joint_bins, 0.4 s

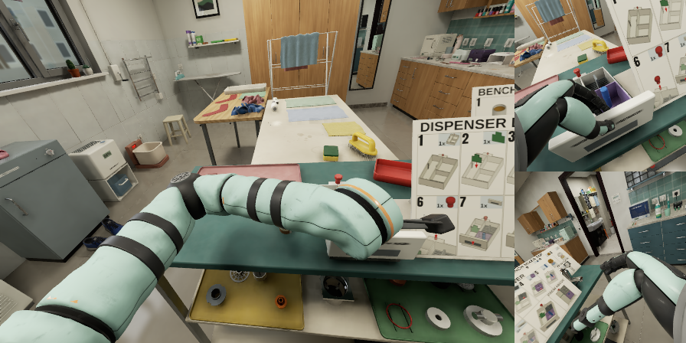R joints -33 54 100 141 -118 86 -105, 297 -468 292, 83 39 -38, 42 -91 -1, 81, tips 13 -10 103, 18 89 104, 3 90 105. L joints 93 37 -61 117 83 -115 159, 513 -39 104, 14 -44 -89, -95 -32 1, 11, tips 13 -26 104, 20 -50 105, 5 -51 105. Torso joints 156. Base. Head 25 21. Camera 207 38 437, 73 40 -55, 42 -90 -11

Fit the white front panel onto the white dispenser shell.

128 128 128 128 128 128 128 255 128 128 128 128 128 128 128 128 128 121 127 125 129 118 132 127 0 128 128 128 128 128 128 128 128 128 128 128 128 128 128 128
